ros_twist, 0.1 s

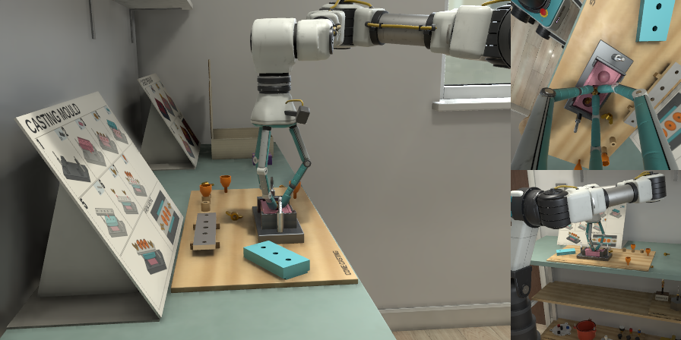R 506 -97 59, 0 0 -100, 99 13 0, 9, tips 0 -12 199, 9 5 199, -9 5 199. Base. Camera 473 851 334, 7 -97 -22, -100 -7 -2

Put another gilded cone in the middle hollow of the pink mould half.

twist: {linear: {x: 0.000, y: 0.000, z: 0.000}, angular: {x: 0.00, y: 0.00, z: 0.00}}
gripper: {position: 0.008}
thumb: {thumb_x: 0.000, thumb_y: -0.027, thumb_z: 0.010}
index: {index_x: 0.030, index_y: 0.025, index_z: 0.010}
middle: {middle_x: -0.030, middle_y: 0.025, middle_z: 0.010}
cmd_vel: {linear: {x: 0.000, y: 0.000}, angular: {z: 0.00}}
